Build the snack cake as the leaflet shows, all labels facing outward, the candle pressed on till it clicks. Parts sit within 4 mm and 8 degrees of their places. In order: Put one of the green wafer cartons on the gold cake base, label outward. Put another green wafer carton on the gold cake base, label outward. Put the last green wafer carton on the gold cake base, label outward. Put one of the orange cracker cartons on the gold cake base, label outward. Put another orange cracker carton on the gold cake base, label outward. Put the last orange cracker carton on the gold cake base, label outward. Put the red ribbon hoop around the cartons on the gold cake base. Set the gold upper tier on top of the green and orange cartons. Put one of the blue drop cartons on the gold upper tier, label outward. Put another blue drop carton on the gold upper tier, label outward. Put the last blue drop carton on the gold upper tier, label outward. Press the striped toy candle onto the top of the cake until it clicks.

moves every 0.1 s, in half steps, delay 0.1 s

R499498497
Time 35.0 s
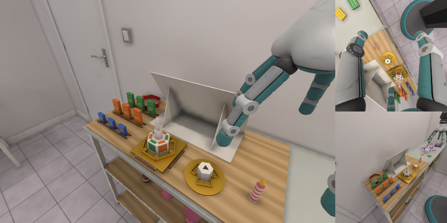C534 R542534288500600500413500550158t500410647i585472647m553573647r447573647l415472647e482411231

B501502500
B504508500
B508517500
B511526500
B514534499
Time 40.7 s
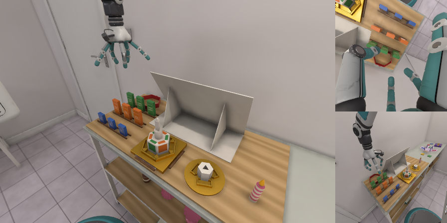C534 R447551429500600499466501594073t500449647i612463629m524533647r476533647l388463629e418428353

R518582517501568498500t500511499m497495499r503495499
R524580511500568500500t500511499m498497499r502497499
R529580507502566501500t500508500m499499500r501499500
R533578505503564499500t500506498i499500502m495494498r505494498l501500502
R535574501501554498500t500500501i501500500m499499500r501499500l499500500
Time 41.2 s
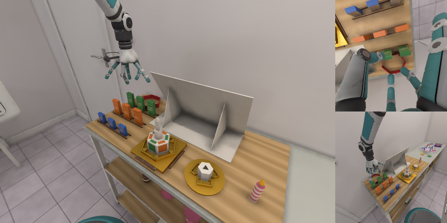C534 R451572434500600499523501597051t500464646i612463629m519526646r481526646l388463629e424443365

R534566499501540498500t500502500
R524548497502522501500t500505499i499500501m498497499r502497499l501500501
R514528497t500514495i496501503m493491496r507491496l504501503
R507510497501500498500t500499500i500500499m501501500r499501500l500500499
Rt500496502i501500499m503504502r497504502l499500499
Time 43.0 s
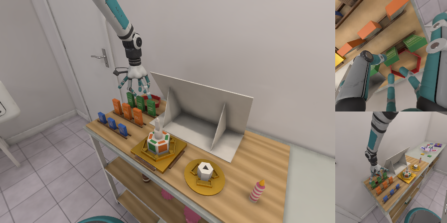C534 R460591435500600500557500582043t500471646i612464629m517523647r483524647l388464629e430455370

R501540498t500505500m497495500r503496500
R501542498500502500500t500505500m497495500r503496500
R501530498t500505500m497495500r503496500
R501516496t500505500m496495500r503496500
R501506496t500505500m496495500r503496500
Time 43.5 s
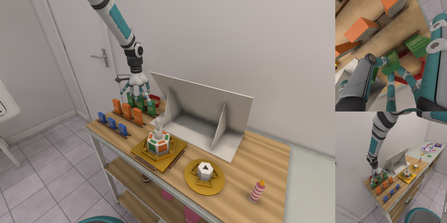C534 R460600436500600500559500581029t500478646i612464629m513517647r487518647l388464629e431462373

Rt500505500m496495499r503496500
Rt500505500m496495499r503495500
Rt500499500m499499499r503495500
Rt500502499m499498499r501499499
Rt500506497i499500501m497495497r502497497l501500501
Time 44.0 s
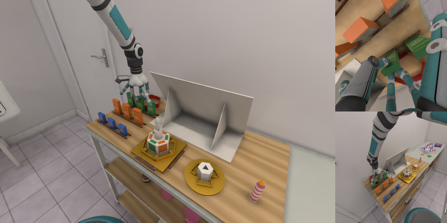C534 R460601435500600500559500581018t500481647i612464629m509513647r491513648l388464629e431462373

Rt500510495i494502505m496493496r503496496l506502505
Rt500511495m496492496r504494496
R499492497t500510495i494502505r503494497l506502505
R499482497i494502505l506502505
R501466496i494502505l506502505
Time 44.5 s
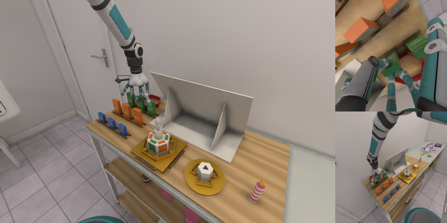C534 R460600435500600500559500581015t500484647i606466635m508512647r492513646l394466635e431462373

R500448493i494502504l506502504
R500426486i494502504l506502504
R500408471i494502504r502493497l506502504
R500400460i493502504m497492495l507502504
R501400448
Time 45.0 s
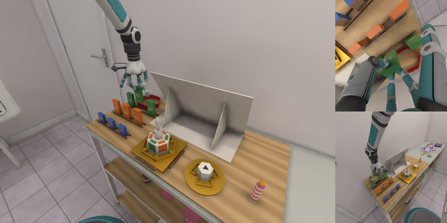C534 R460581431500600500559499581015t500484647i597469642m508512647r491513646l403469642e429449367

R500406438
R500410431t500509495i497501501r502494497l503501501
R502416425
R502420420i497501501m498492496r501494497l503501501
R504424414
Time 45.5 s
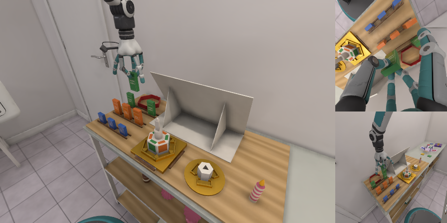C534 R460557413500600501559499581015t500484647i591470644m508512646r491513646l409470644e424427349

R506428411
R508432407
R511438407
R515444404499490502500
R519450402499472502500
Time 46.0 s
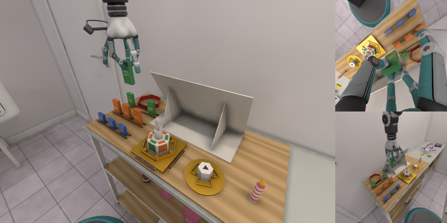C534 R462538389500600501558499582015t500484647i589471645m508512646r491513646l411471645e416412326

R524460406499456502500
R527470412499444502500
R532482418499436502500m499492497
R540494421499434502500
R548510426499434502500
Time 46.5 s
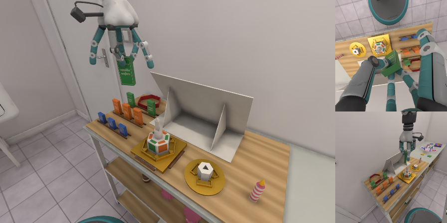C534 R469530364498600501513499599015t500484647i589471645m509512647r491513646l411471645e409407310

R555528438499436502500
R557544454498436503500
R558556471498434503500
R558564485499434502500
R555568496500436500500
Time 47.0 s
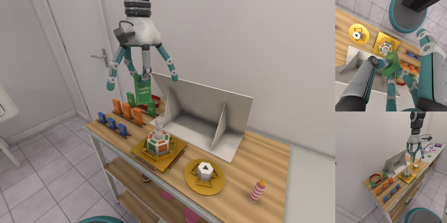C534 R484541352495600498452499588015t500484647i589471645m509512647r491513646l411471645e420410312

R551570502498436499500
R547572509497434501500m499491496r500494498
R543572514497434501500
R541574517498436499500
R538574518498442499500
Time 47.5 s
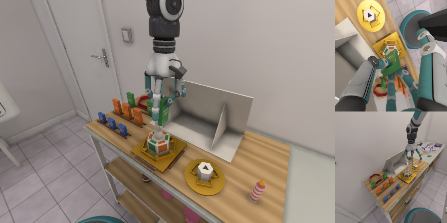C534 R498561354496600493410499543015t500483647i589471645m509512647r491513646l411471645e440421323

R535574520500450500500
R528572519501464498500
R517564514501482498500
R506556506
R497554498
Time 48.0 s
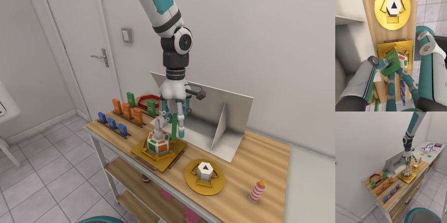C534 R506581359498600492401499510015t500483647i589471645m509512647r491513646l411471645e454436332

R493546496
R495532497
R497518498
hold
hold
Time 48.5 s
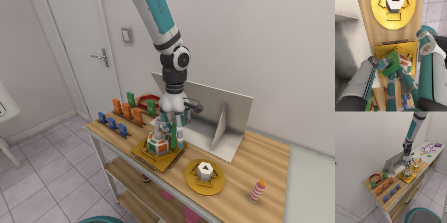C534 R505591358498600492401499511015t500483647i589471645m509512647r491513646l411471645e459443335

hold
Rt501510494r499493497
hold
R497498498
hold
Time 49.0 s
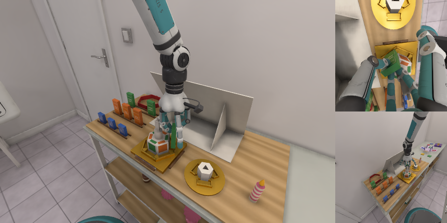C534 R505591358499600492401499511015t500483646i589471645m509512647r491512646l411471645e459443335

R498498499
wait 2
R494502501r499495499
R492506502497500501500
R490506501497502501500
R492506502499502502500
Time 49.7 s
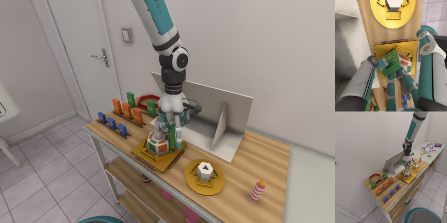C534 R504592359498600491401499511015t500483646i589471645m509512647r491512646l411471645e459443336

R496506502
R499506504
R498506506
R498504506m500492497r500494498
R498506499504500498500
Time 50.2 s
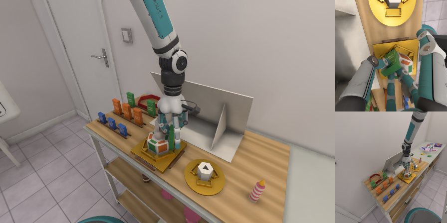C534 R503594360497600491401498512015t500483646i589471645m509512647r491512647l411471645e459445337

R496508492508500496500
R493508488512500493500
R496508488512500493500
R498504492
R498500496
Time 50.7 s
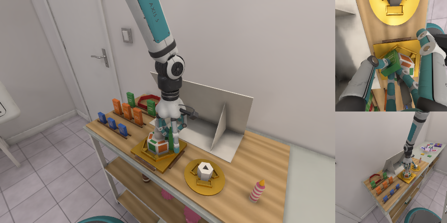C534 R503597359501600498401502511015t500483646i589471645m509512647r491512647l411471645e460445335

hold
hold
R498494499t500505498m500496499r500497499
R498492499t500501500m500499500r500499500
R498494499t500499500m500501500r499500500
Rm501501499r499501499
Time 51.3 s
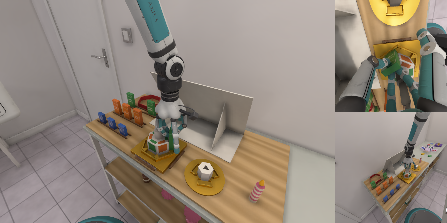C534 R502596359502600498401502512016t500483647i589471645m509512647r491512647l411471645e460444335

Rt500500499r499501500
Rt500499499m502501500r499501500
Rt500495499i502500499m504504500r496504500l498500499
R499494497t500491500i511496494m506508500r495507500l489496494
R499484497t500490500i516495491m507509500r493509500l484495491
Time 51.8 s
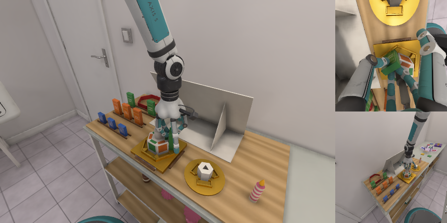C534 R502596359502600498401502512022t500479646i590471645m511514647r489515647l410471645e460444335

R498468499t500492500i513496492m506508500r494508500l487496492
R497440498t500496500i512496491l488496491
R494414498500502500500t500499500i509497493l491497493
R477400502500508500500
R455404511500516500500i503499497m500501500l497499497
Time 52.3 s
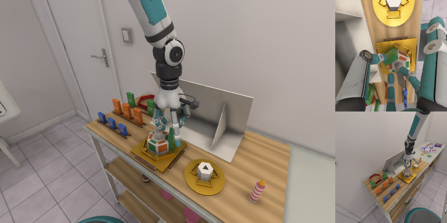C534 R502584358502600499401502512046t500469646i610464632m518524647r482524646l390464632e454435331

R428438534499536502500
R409474558499558502500i502499498l498499498
R409496577499568502500i503499497l497499497
R415504585498570503500
R420508589499572504500
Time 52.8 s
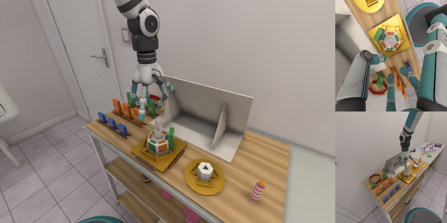C534 R485569368501600498411502545046t500469646i611464631m518525647r482525647l389464631e437424333

R427510593501574503500
R433510597501574503500
R439514601502572504500
R444516604502572504500
R450520606502572504500
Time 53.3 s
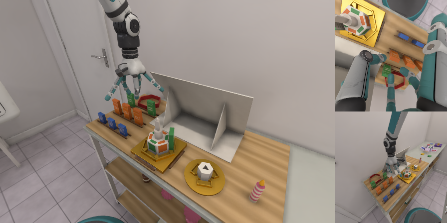C534 R462573397497600497466501594046t500469646i612464630m518525647r482525647l388464630e430429348

R456526607503574502500
R460530608503574502500
R466534607503572502500
R471540606503568502500
R475542593503552502500
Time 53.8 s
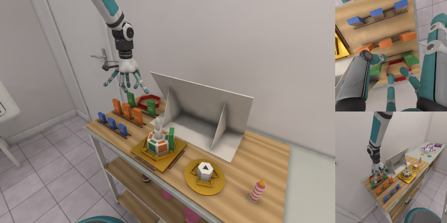C534 R450580427495600501534501594046t500469646i612464630m518525647r482525647l389464630e426442364

R477538578503532502500
R484528554503516499500
R489516531
R494504513
R500500500502500501500
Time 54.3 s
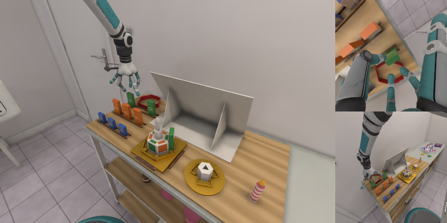C534 R443590447495600503559500581046t500469646i612464630m518525647r482525647l389464630e423457374

hold
hold
R501498498
hold
R501502498t500503500i501500499m498497500r502498500l499500499
R501512498t500504500m497496500r503496500
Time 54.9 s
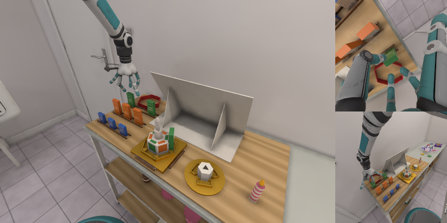C534 R443590447494600504559500581046t500469646i612464630m518525647r482525647l389464630e423457374

R501526498t500504500m497496500
R498542499t500504500m497496500r503496500l498499498
R498542499t500504500m497496500r503496500
R498532499t500504500m497496500r503496500
R500516500t500504500m497496500r503496500
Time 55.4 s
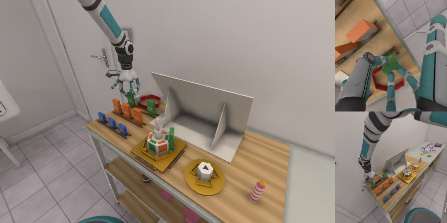C534 R443598448494600504559500581033t500475646i610464631m514520647r485520647l389464631e423463377

R499506497t500504500m497496500r503496500
Rt500504500m497495500r503496500
Rt500504501m497495500r503496500
Rt500504501m497495500r503496500
Rt500501500m496495500r504495500
